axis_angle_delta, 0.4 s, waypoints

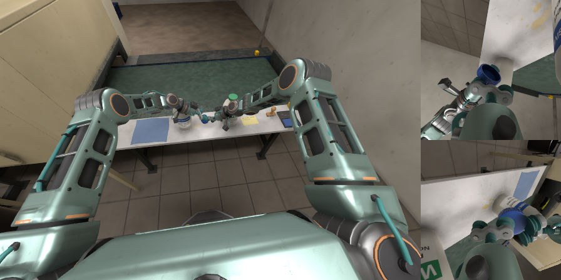R 664 -80 114, 33 64 -70, -31 77 56, 0. L 661 -38 157, 2 -78 -63, 100 6 -4, 40. Camera 120 -10 726, 55 -7 -83, -13 -99 0

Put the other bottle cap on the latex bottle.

right position: 0.5 0.4 -0.1; rotation: 0.62 -0.73 0.28 6.7
left position: -0.3 0.6 0.6; rotation: -0.74 -0.52 -0.42 9.6
